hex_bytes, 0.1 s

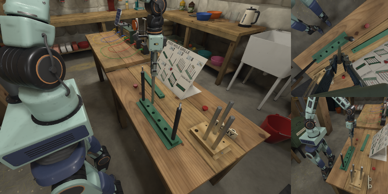R 36 345 603, 0 100 0, -11 0 99, 17. Base. Camera 621, -1 65 76, 100 1 0

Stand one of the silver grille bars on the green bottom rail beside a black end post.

84780581D800800800FF7800800800
